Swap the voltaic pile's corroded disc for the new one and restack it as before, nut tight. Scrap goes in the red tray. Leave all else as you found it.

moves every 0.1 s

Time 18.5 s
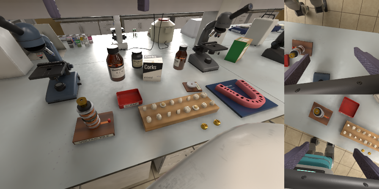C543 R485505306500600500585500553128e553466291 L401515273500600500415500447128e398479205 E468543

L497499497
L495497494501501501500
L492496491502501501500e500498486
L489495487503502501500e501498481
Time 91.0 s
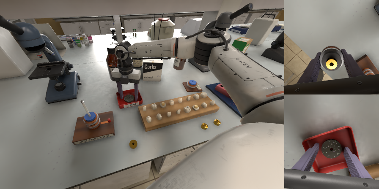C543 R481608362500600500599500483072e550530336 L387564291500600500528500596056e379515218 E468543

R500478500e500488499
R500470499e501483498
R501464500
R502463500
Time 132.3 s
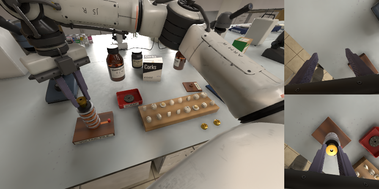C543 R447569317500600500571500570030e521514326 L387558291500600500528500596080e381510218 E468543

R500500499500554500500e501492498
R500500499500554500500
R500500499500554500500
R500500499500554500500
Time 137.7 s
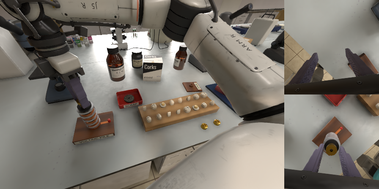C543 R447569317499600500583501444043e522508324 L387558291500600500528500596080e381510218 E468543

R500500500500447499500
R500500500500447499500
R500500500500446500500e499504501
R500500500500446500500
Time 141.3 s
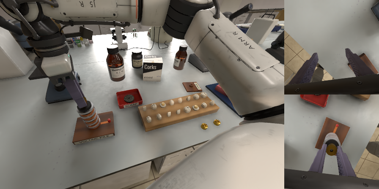C543 R447569317500600501538500408029e522506323 L387558291500600500528500596080e381510218 E468543

R500500499500553500500
R500500499500554500500
R500500499500554500500e501488494
R500500499500554500500
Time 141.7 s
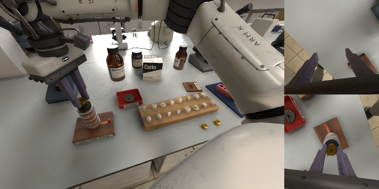C543 R447569317500600500459500409029e522502321 L387558291500600500528500596080e381510218 E468543

R500500499500554500500
R500500499500554500500
R500500499500554500500
R500500499500554500500
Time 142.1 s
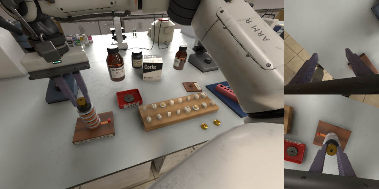C543 R447569317500600500405500468029e522498318 L387558291500600500528500596080e381510218 E468543

R500500499500554500500e500486490
R500500499500554500500
R500500499500554500500
R500500499500554500500
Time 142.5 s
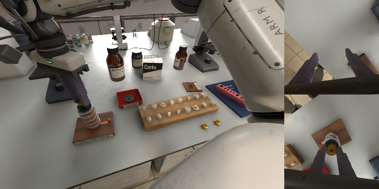C543 R447569317500600500412500548029e521492314 L387558291500600500528500596080e381510218 E468543

R500500499500554500500
R500500499500550500500
R500500499500531500500
hold
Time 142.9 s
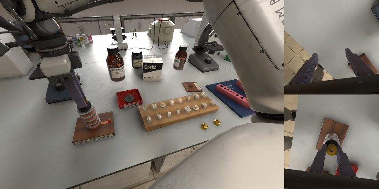C543 R447569317500600500462500592029e521488311 L387558291500600500528500596080e381510218 E468543

R500500499500501500500
hold
R500500499500499500515
hold
hold
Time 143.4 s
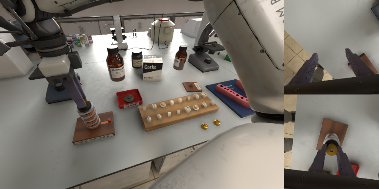C543 R447569317500600500463500593032e521488310 L387558291500600500528500596080e381510218 E468543

hold
hold
R500500501500500500500
R500500501500497500500
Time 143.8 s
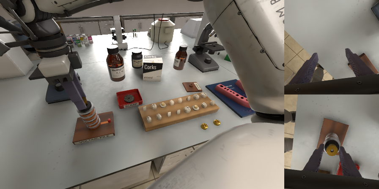C543 R447569317500600500462500593044e521488310 L387558291500600500528500596080e381510218 E468543

R500500500500479500500
R500500500500460500500
R500500500500452500500
R500499501500450500500
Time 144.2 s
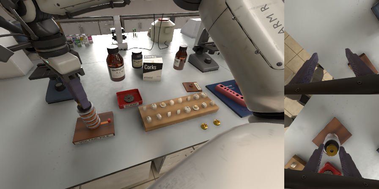C543 R447569317500600500417500556044e521491314 L387558291500600500528500596080e381510218 E468543

R500500500500450500500
R500500500500450500500e501508506
R500500500500450500500
R500500500500450500500
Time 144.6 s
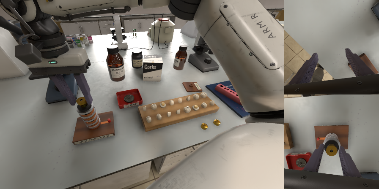C543 R447569317500600500402500483044e522496317 L387558291500600500528500596080e381510219 E468543

R500500500500450501500
R500500500500451500500
R500500500500451500500
R500500500500450500500
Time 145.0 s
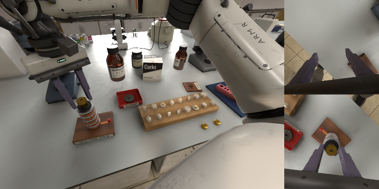C543 R447569317500600500440500420044e522500320 L387558291500600500528500596080e381510219 E468543

R500501500500450500500
R500500500500450500500e500506503
R500500500500450500500
R500500500500450500500
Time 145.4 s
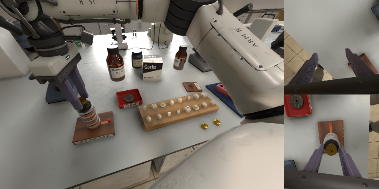C543 R447569317500600500513500401044e522504322 L387558291500600500528500596080e381510219 E468543

R500501500500450500500
R500500500500450500500
R500500500500451500500
R500500500500451500500
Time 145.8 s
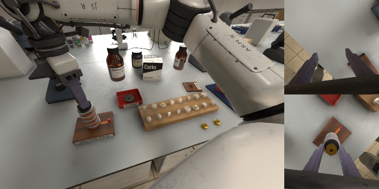C543 R447569317500600500577500436044e522508324 L387558291500600500528500596080e381510219 E468543

R500500500500450500500e499505502
R500500500500453500500
R500500500500471500500
hold
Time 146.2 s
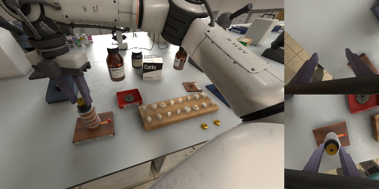C543 R447569317500600500599500486044e521510325 L387558291500600500528500596080e381510218 E468543

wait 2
R500500500500500500460
R500500500500500500460
R500500500500500500460
hold
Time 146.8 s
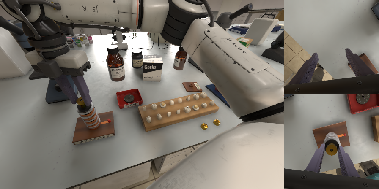C543 R447569317500600500599500486031e521510325 L387558291500600500528500596080e381510218 E468543

R500500500500500500462
hold
R500500500500511500500
R500500500500531500500
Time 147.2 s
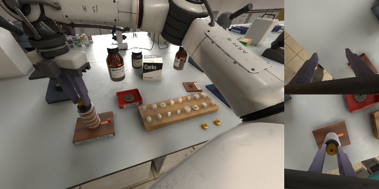C543 R447569317500600500596500473031e521510325 L387558291500600500528500596080e381510218 E468543

R500500500500545500500
R500500500500548500500
R501500500500548500500e501490496
R501500500500549500500
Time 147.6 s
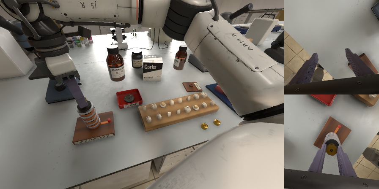C543 R447569317500600500554500416031e522507324 L387558291500600500528500596080e381510218 E468543

R501500499500549500500
R501500499500549500500
R501500499500549500500
R501500499500549500500
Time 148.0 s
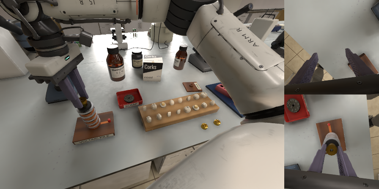C543 R447569317500600500481500402031e522504322 L387558291500600500528500596080e381510218 E468543

R501500499499549500500e500490495
R501500499499549500500
R501500499500549500500
R501500499500548500500
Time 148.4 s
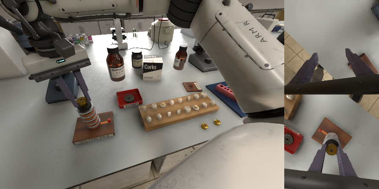C543 R447569318500600500420500441031e522500320 L387558291500600500528500596080e381510218 E468543

R501500499500543500500
R501500498500535500500
R500500498499530500500
R500500498499528500500
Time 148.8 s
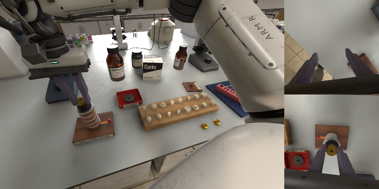C543 R447569317500600500401500489030e522497318 L387558291500600500528500596080e381510219 E468543

R500500500500527500500e499492494
R500500501500527500500
R500500500500521500500
R500500500500511500500
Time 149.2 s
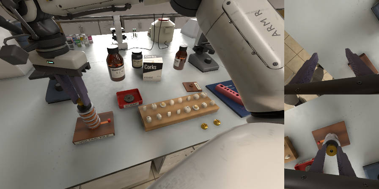C543 R447569317500600500403500523029e522494316 L387558291500600500528500596080e381510219 E468543

hold
hold
R500500500500511500500
R500500500500522500500
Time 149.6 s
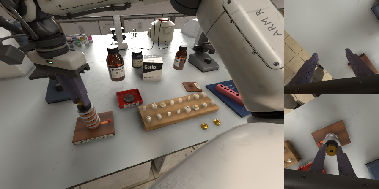C543 R447569317500600500406500534029e522494316 L387558291500600500528500596080e381510219 E468543

R501500500500526500500
R501500500500525500500
R501500501500516499500
R501500500500507499500
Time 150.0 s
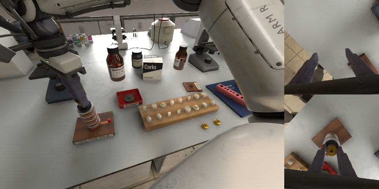C543 R447569317500600500418500557031e521492314 L387558291500600500528500596080e381510219 E468543

hold
hold
R501500500500501500539
hold
hold
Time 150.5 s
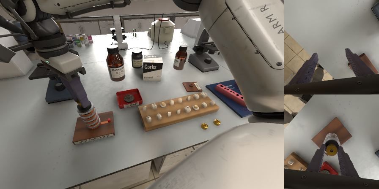C543 R447569317500600500419500558047e521492314 L387558291500600500528500596080e381510219 E468543

hold
hold
hold
R499498500
R500491500
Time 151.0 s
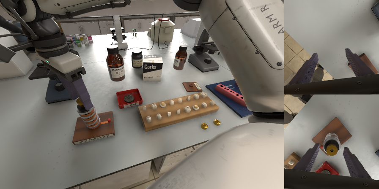C543 R447569317500600500419500559069e521492314 L387558291500600500528500596080e381510219 E468543

R501482499
R506472497
R514466493
R529471487
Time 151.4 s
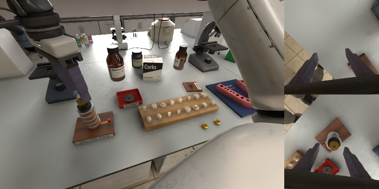C543 R450558316500600500419500558069e525487312 L387558291500600500528500596080e381510218 E468543

R541479483
R543483481
R540486482e538486496
R531491486
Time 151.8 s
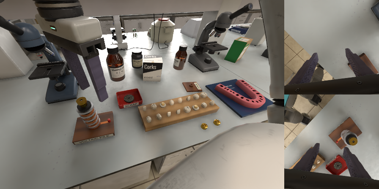C543 R467550308499600501419499558069e543480311 L387558291500600500528500596080e381510218 E468543

R520494491
R510497496
hold
hold
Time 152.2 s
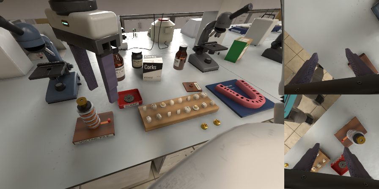C543 R473548306500600500419500558069e548479310 L387558291500600500528500596080e381510218 E468543

hold
hold
hold
hold
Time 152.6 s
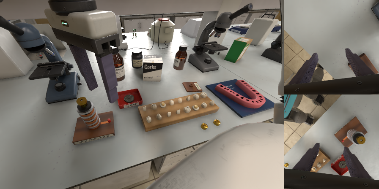C543 R473548306500600500419500558069e548479311 L387558291500600500528500596080e381510218 E468543

hold
hold
hold
hold
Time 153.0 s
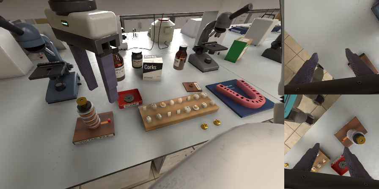C543 R473548306500600500419500558069e548479311 L387558291500600500528500596080e381510218 E468543

done
